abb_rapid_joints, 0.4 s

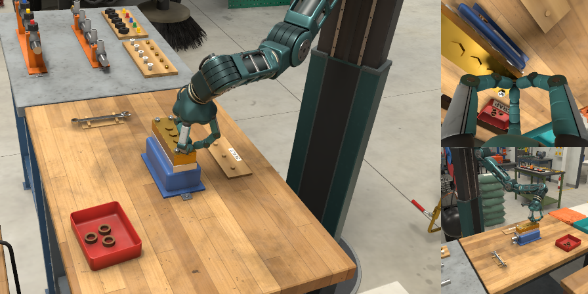R joints 4 43 56 -43 -106 -86, 576 -111 120, -1 -4 -100, 31 95 -4, 8, tips 0 -12 136, 11 6 137, -10 6 137. Torso joints 809. Base. Camera 1417 470 807, -72 -43 -55, -56 82 9
MoveAbsJ [3.7,43.2,56.1,-43.2,-106.4,-85.9], vmax, fine, tool0;
g_MoveTo 7.7;
Set_thumb [0.0,-12.5,135.8];
Set_index [10.7,6.2,136.6];
Set_middle [-10.1,5.8,136.8];
Set_torso [809.1];
Set_base [0.0,0.0,0.0];

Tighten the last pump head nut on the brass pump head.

MoveAbsJ [5.7,57.1,26.9,-32.9,-112.7,-52.4], vmax, fine, tool0;
g_MoveTo 0.0;
Set_thumb [0.0,0.5,125.8];
Set_index [-7.3,-4.8,120.5];
Set_middle [7.9,-4.2,119.8];
